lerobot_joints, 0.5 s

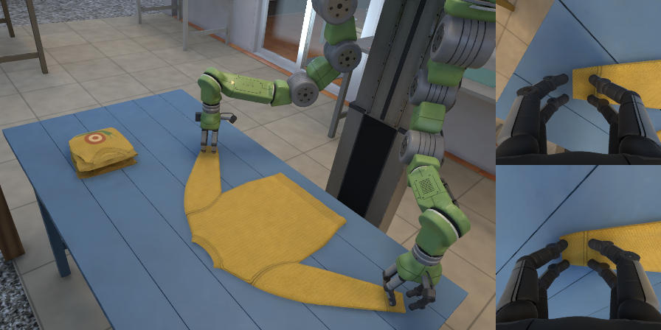R joints 33 -23 51 71 137 123 55, 375 -387 23, 0 0 -100, 64 77 0, 30, tips 18 -23 147, 18 23 147, -18 23 147, -18 -23 147. L joints 36 -25 53 70 138 122 -129, 363 405 23, 0 0 -100, 64 -77 0, 30, tips 18 23 147, 18 -23 147, -18 -23 147, -18 23 147. Torso joints 763. Base. Camera 1064 535 775, -57 -58 -58, -76 64 10
{"right_j1.pos": 32.8, "right_j2.pos": -23.3, "right_j3.pos": 51.2, "right_j4.pos": 71.2, "right_j5.pos": 137.4, "right_j6.pos": 123.0, "right_j7.pos": 54.5, "right_grip.pos": 24, "right_thumb_x.pos": 18.4, "right_thumb_y.pos": -22.9, "right_thumb_z.pos": 146.7, "right_index_x.pos": 18.4, "right_index_y.pos": 22.8, "right_index_z.pos": 146.6, "right_middle_x.pos": -18.4, "right_middle_y.pos": 22.8, "right_middle_z.pos": 146.6, "right_ring_x.pos": -18.4, "right_ring_y.pos": -22.7, "right_ring_z.pos": 146.6, "left_j1.pos": 36.5, "left_j2.pos": -24.6, "left_j3.pos": 53.0, "left_j4.pos": 70.2, "left_j5.pos": 138.2, "left_j6.pos": 121.8, "left_j7.pos": -128.5, "left_grip.pos": 24, "left_thumb_x.pos": 18.4, "left_thumb_y.pos": 22.8, "left_thumb_z.pos": 146.7, "left_index_x.pos": 18.4, "left_index_y.pos": -23.0, "left_index_z.pos": 146.7, "left_middle_x.pos": -18.4, "left_middle_y.pos": -23.0, "left_middle_z.pos": 146.7, "left_ring_x.pos": -18.4, "left_ring_y.pos": 23.0, "left_ring_z.pos": 146.7, "t1.pos": 763.0, "forward.pos": 0.0, "left.pos": 0.0, "turn_left.pos": 0.0}

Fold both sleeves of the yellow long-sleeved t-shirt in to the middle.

{"right_j1.pos": 32.9, "right_j2.pos": -23.3, "right_j3.pos": 50.7, "right_j4.pos": 71.2, "right_j5.pos": 137.7, "right_j6.pos": 122.3, "right_j7.pos": 54.8, "right_grip.pos": 24, "right_thumb_x.pos": 18.4, "right_thumb_y.pos": -22.9, "right_thumb_z.pos": 146.7, "right_index_x.pos": 18.4, "right_index_y.pos": 23.5, "right_index_z.pos": 147.1, "right_middle_x.pos": -18.4, "right_middle_y.pos": 23.5, "right_middle_z.pos": 147.1, "right_ring_x.pos": -18.4, "right_ring_y.pos": -23.5, "right_ring_z.pos": 147.1, "left_j1.pos": 36.4, "left_j2.pos": -24.4, "left_j3.pos": 52.4, "left_j4.pos": 70.1, "left_j5.pos": 138.7, "left_j6.pos": 120.9, "left_j7.pos": -127.9, "left_grip.pos": 24, "left_thumb_x.pos": 18.4, "left_thumb_y.pos": 22.8, "left_thumb_z.pos": 146.7, "left_index_x.pos": 18.4, "left_index_y.pos": -23.2, "left_index_z.pos": 146.9, "left_middle_x.pos": -18.4, "left_middle_y.pos": -23.2, "left_middle_z.pos": 146.9, "left_ring_x.pos": -18.4, "left_ring_y.pos": 23.2, "left_ring_z.pos": 146.9, "t1.pos": 763.0, "forward.pos": 0.1, "left.pos": 0.0, "turn_left.pos": 0.0}
